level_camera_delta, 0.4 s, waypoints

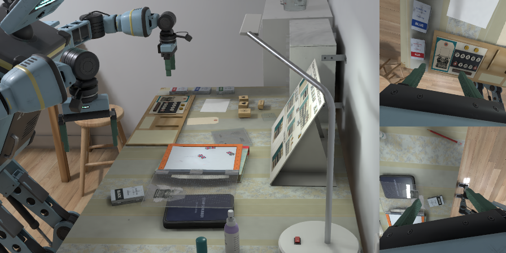R -290 555 1218, -2 100 -2, -98 -2 -18, 110. L -129 668 2161, -1 100 0, -16 0 -99, 80. Base. Camera 808, -3 40 92, 100 7 0

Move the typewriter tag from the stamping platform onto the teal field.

done
